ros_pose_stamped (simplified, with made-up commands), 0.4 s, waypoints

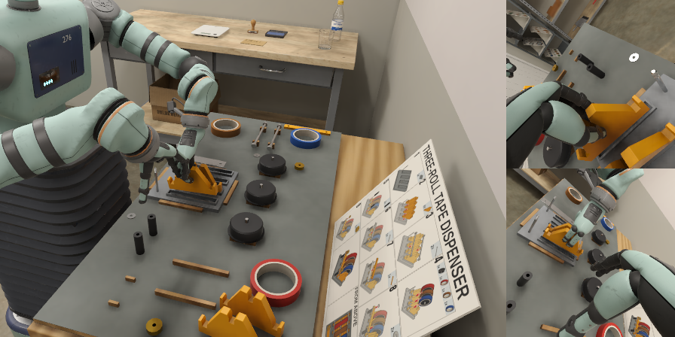R 482 -245 190, 0 0 -100, 32 95 0, 81, tips 13 -10 103, 18 89 104, 3 90 105. L 461 -69 99, 8 15 -99, -1 99 15, 9, tips 13 -29 105, 20 -50 106, 6 -50 106. Base. Camera 775 -786 621, -18 82 -54, 97 25 5
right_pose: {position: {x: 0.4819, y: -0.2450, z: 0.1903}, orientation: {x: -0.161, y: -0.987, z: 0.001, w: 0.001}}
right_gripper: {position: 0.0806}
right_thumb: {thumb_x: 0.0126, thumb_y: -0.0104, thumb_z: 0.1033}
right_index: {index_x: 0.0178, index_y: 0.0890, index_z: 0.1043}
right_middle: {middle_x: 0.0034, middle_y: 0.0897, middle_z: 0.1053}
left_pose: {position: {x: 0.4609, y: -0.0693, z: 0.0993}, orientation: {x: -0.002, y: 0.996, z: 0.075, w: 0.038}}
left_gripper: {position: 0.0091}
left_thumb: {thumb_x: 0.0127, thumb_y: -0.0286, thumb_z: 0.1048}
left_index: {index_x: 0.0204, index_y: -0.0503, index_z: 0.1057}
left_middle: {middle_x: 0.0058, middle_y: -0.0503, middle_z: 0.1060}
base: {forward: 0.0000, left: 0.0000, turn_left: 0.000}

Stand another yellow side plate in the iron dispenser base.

right_pose: {position: {x: 0.4817, y: -0.2450, z: 0.1904}, orientation: {x: -0.161, y: -0.987, z: 0.001, w: 0.001}}
right_thumb: {thumb_x: 0.0126, thumb_y: -0.0103, thumb_z: 0.1033}
right_middle: {middle_x: 0.0034, middle_y: 0.0896, middle_z: 0.1053}
left_pose: {position: {x: 0.4612, y: -0.0687, z: 0.0938}, orientation: {x: -0.008, y: 0.997, z: 0.062, w: 0.045}}
left_gripper: {position: 0.0000}
left_thumb: {thumb_x: 0.0137, thumb_y: -0.0429, thumb_z: 0.0998}
left_index: {index_x: 0.0191, index_y: -0.0435, index_z: 0.1035}
left_middle: {middle_x: 0.0051, middle_y: -0.0424, middle_z: 0.1028}
base: {forward: 0.0002, left: 0.0000, turn_left: 0.000}
